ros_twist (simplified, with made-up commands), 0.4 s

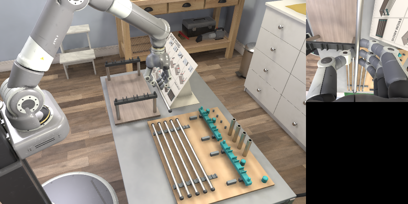R 638 -16 201, -2 1 -100, 93 -35 -3, 6, tips 0 -15 174, 30 15 177, 0 15 177, -30 15 177. Base. Camera 49 -799 900, 45 62 -64, 81 -59 -1

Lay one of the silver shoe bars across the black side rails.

twist: {linear: {x: 0.007, y: 0.240, z: 0.020}, angular: {x: -0.01, y: -0.03, z: 0.01}}
gripper: {position: 0.000}
thumb: {thumb_x: 0.000, thumb_y: 0.000, thumb_z: 0.000}
index: {index_x: 0.000, index_y: 0.000, index_z: 0.000}
middle: {middle_x: 0.000, middle_y: 0.000, middle_z: 0.000}
ring: {ring_x: 0.000, ring_y: 0.000, ring_z: 0.000}
cmd_vel: {linear: {x: 0.000, y: 0.000}, angular: {z: 0.000}}
